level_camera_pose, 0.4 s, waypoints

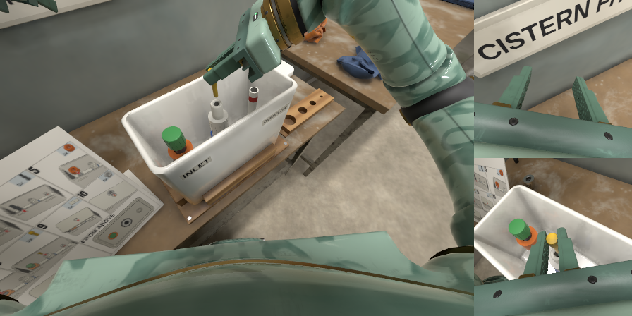R -44 182 272, -78 62 9, 11 -1 99, 13. L -429 133 443, -27 57 77, 95 31 10, 56. Base. Camera 503, 0 88 47, 100 0 0
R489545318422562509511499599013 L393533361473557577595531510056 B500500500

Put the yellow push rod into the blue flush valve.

R489546318422562509511499599001
